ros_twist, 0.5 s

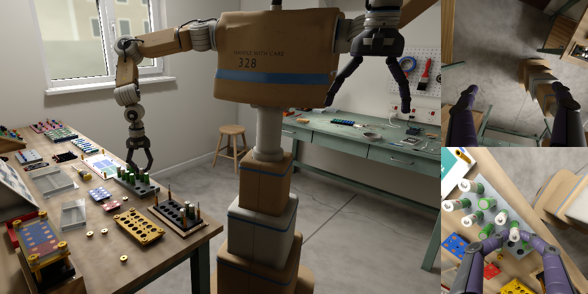R 246 -455 875, 0 0 -100, -46 89 0, 13, tips 0 -15 145, 0 14 146. L 362 303 1242, 0 0 -100, 0 -100 0, 126, tips 0 75 146, 0 -74 147. Base. Camera 1022 276 1371, -84 -40 -36, -43 90 0

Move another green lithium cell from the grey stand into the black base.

right_twist: {linear: {x: 0.024, y: 0.048, z: 0.181}, angular: {x: -0.01, y: 0.00, z: 0.22}}
right_gripper: {position: 0.000}
right_thumb: {thumb_x: 0.000, thumb_y: 0.004, thumb_z: 0.000}
right_index: {index_x: 0.000, index_y: -0.003, index_z: -0.001}
left_twist: {linear: {x: -0.002, y: -0.001, z: 0.001}, angular: {x: 0.00, y: 0.00, z: 0.00}}
left_gripper: {position: 0.126}
left_thumb: {thumb_x: 0.000, thumb_y: 0.000, thumb_z: 0.000}
left_index: {index_x: 0.000, index_y: 0.000, index_z: 0.000}
cmd_vel: {linear: {x: 0.000, y: 0.000}, angular: {z: 0.000}}
